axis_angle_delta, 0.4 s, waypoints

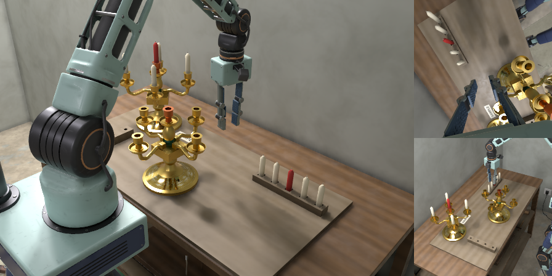R 551 98 1023, -1 0 -100, -98 20 0, 36. Base. Camera -275 -615 1613, 62 60 -51, 70 -71 1

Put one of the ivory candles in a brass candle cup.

position: 7.4 -7.6 -8.9; rotation: 0.02 -0.01 1.00 26.3
base: 0.0 0.0 0.0
